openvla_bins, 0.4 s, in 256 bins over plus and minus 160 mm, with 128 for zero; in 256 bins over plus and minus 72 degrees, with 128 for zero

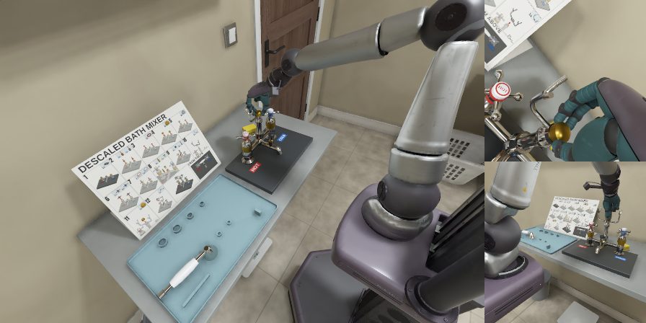R 63 -190 859, 10 59 80, -92 -26 30, 16, tips 13 32 124, 24 62 125, 6 64 125, -10 41 57, -22 41 52. Base. Camera 1504, -9 -70 -71

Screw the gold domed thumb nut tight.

127 129 128 131 159 159 5 129 128 128 128 128 128 128 128 128 128 129 127 128 128 128 128 128 128
